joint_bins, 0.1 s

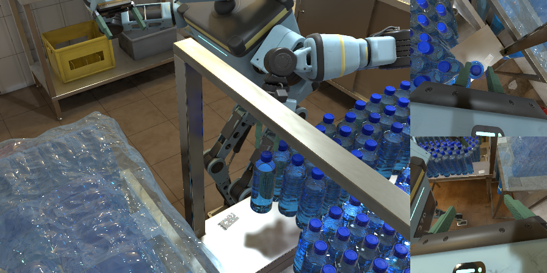R joints 109 32 -35 104 -66 89 -21, 438 -70 366, -6 81 -59, 99 13 9, 110. L joints 70 125 -22 139 -84 77 74, 326 476 242, 38 33 -86, 66 -75 1, 36. Torso joints 397. Camera 887 1053 949, -41 -64 -65, -83 55 -1

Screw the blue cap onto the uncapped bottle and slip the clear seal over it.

128 128 128 128 128 128 128 255 129 128 127 129 127 128 128 78 128
